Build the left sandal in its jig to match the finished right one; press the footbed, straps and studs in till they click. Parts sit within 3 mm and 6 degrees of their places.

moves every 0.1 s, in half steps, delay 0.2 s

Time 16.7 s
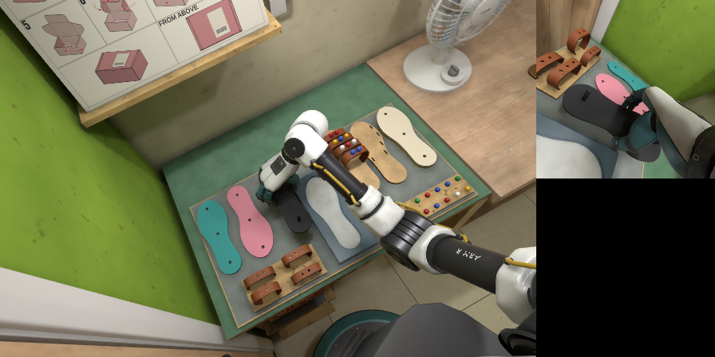C561 R483700343498600501411499455061t515508625i524582625m506587625r490543556l478542551e556679301

R593534474
R568550479500500500500
R542554487500500500500
R519540492
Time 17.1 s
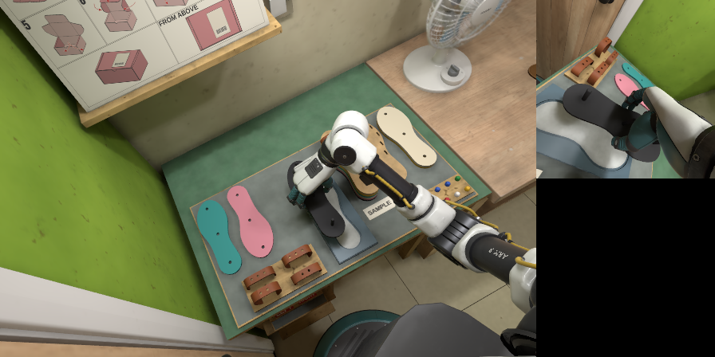C561 R502702339498600503411499455061t515508625i524582625m506587625r490543556l478542551e577682302

R507520496
hold
hold
hold
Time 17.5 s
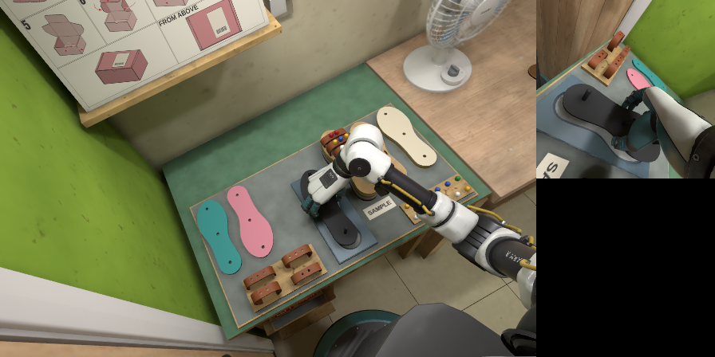C561 R508711338497600503411499455061t515508625i524582625m506587625r490543556l478542551e585683299

hold
hold
R499496498
R497496499t500513499m500494500
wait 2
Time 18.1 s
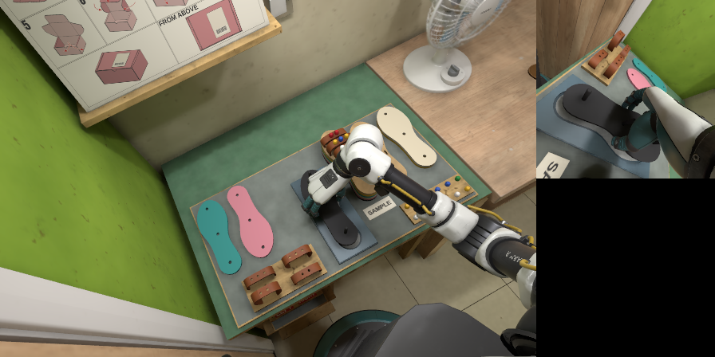C561 R508711338498600503411499455061t515508625i524582625m506587625r490543556l478542551e585683299

hold
R506506494506500501500
R512514492511500502500
R513516491
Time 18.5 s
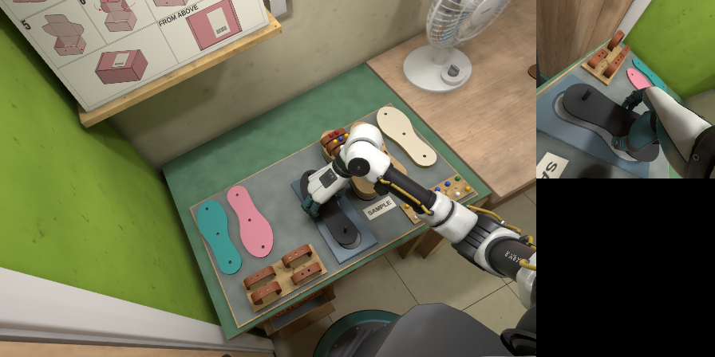C561 R508711338497600504411499455061t515508625i524582625m506587626r490543556l478542551e586683299

R508514494506500501500
R504508495
R503504493
R499500496497500499500
